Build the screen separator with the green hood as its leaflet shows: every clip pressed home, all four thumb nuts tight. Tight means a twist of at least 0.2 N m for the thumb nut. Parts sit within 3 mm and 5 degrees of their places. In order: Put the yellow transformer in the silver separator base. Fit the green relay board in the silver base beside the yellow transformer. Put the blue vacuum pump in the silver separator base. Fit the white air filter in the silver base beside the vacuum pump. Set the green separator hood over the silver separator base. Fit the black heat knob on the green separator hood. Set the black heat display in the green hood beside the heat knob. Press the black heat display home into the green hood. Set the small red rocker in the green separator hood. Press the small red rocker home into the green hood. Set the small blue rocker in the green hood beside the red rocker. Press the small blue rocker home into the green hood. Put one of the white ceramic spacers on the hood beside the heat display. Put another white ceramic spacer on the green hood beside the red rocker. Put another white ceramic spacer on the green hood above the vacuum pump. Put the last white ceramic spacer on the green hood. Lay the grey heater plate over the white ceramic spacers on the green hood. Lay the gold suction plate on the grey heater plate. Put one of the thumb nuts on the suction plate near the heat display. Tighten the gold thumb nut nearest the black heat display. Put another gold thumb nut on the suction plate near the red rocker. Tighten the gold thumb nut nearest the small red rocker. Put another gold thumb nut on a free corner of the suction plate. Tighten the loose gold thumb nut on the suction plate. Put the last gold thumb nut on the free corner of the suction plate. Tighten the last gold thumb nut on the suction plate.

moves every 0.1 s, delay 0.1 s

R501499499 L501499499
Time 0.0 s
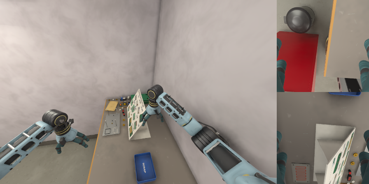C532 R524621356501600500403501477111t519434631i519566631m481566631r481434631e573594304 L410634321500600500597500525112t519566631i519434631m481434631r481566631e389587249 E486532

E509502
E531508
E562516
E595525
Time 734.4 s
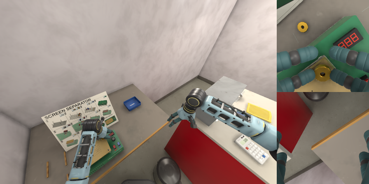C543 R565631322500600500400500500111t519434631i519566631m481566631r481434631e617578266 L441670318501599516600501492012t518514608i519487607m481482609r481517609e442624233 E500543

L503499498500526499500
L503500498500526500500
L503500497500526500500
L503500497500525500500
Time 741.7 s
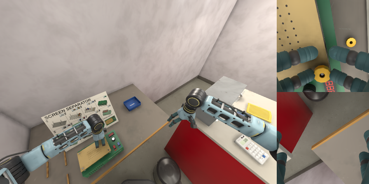C543 R565631322500600500400500500111t519434631i519566631m481566631r481434631e617578266 L435671312485599496474500597012t518514608i519487607m481482609r481517609e394598257 E500543

L497500506501538500500
L498500504501524500500
hold
hold
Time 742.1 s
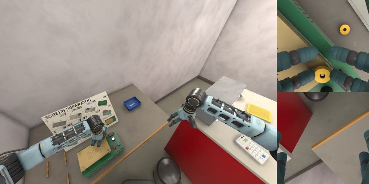C543 R565631322500600500400500500111t519434631i519566631m481566631r481434631e617578266 L435671313484599502512500599012t518514608i519487607m481482609r481517609e393596258 E500543

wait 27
L499500499500500500500
hold
hold
hold
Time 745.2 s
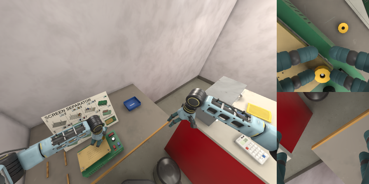C543 R565631322500600500400500500111t519434631i519566631m481566631r481434631e617578266 L435671314484599503517500599012t518514608i519487607m481482609r481517609e392596258 E500543

Lt500501500m500505498
Lt500503501i500497501m500502499r500498499
Lt500506501i500494502m500498500r500503500
Lt500507501i500491502m500496500r500505500
Lm500495500r500505500
hold
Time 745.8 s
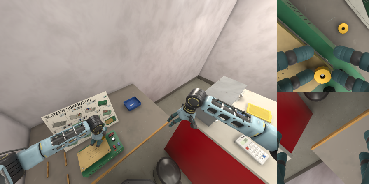C543 R565631322500600500400500500111t519434631i519566631m481566631r481434631e617578266 L435671314484599503517500599024t518521609i519480609m481480609r481520609e393596258 E500543

L500499499500497500500m500498500
L501499496500488499500
L501499494500475499500
L502499491500458499500
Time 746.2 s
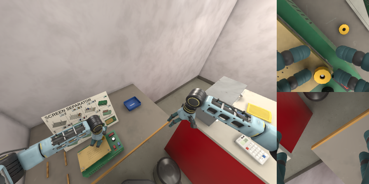C543 R565631322501600500400501500111t519434631i519566631m481566631r481434631e617578265 L435671313485599502510500599029t518522609i519478609m481477609r481523609e393596258 E500543

L503499490501444499500
L504500488501435498500
L505500489501432498500
L507500490500431498500
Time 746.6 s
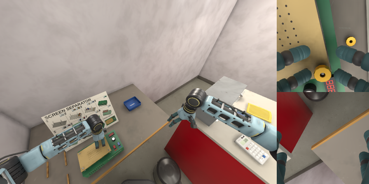C543 R565631322501600500400501500111t519434631i519566631m481566631r481434631e617578265 L437671310489599493443499582029t518522609i519477609m481477609r481523609e395600255 E500543

L508500491500430499500
L509500493501430499500
L511500495501430500500
L511500498501430500500e515518484
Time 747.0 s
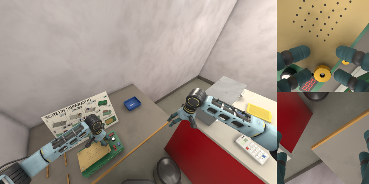C543 R565631322501600500400501500111t519434631i519566631m481566631r481434631e617578266 L440671308498599489402500518029t518522609i519477609m481477609r481523609e398604251 E500543

L511500500501430500500
L511500502501430500500
L510500504501431500500
L509500506501431501500
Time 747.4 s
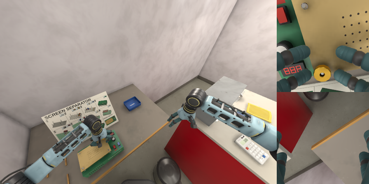C543 R565631322501600500400501500111t519434631i519566631m481566631r481434631e617578266 L443671309506599491413500451029t518522609i519477609m481477609r481523609e402609247 E500543

L507500507501430501500
L505500509501430501500
L503500510500430500500
L501501510500430500500
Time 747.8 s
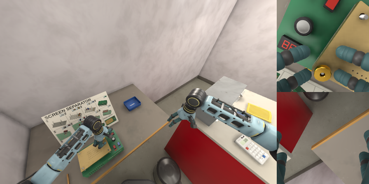C543 R565631322501600500400501500111t519434631i519566631m481566631r481434631e617578266 L445671312509600497473500404029t518522609i519477609m481477609r481523609e409615242 E500543

L499501510500430500500e537516488
L496500509500430500500
L493500508500430501500
L492500507500431501500
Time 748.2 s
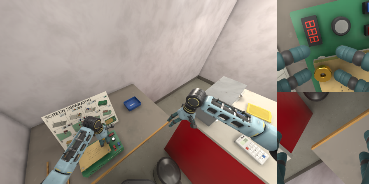C543 R565631322501600500400501500111t519434631i519566631m481566631r481434631e617578266 L444671315510599504549499413029t518522609i519477609m481477609r481523609e420620239 E500543

L491500506500431501500
L490500504500430501500
L489500503500430501500
L489500501500430501500
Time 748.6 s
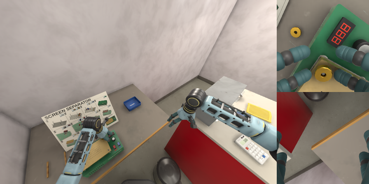C543 R565631322501600500400501500111t519434631i519566631m481566631r481434631e617578266 L441671317504600509596499473029t518522609i519477609m481477609r481523609e433623237 E500543

L489499499500433501500
L491499497500443501500e532500502
L493499496500455501500
L496499497500472501500
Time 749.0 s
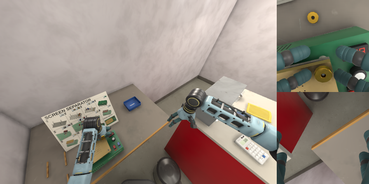C543 R565631322500600500400500500111t519434631i519566631m481566631r481434631e617578266 L438671317497600508590499543029t518522609i519477609m481477609r481523609e446624237 E500543

hold
hold
hold
hold
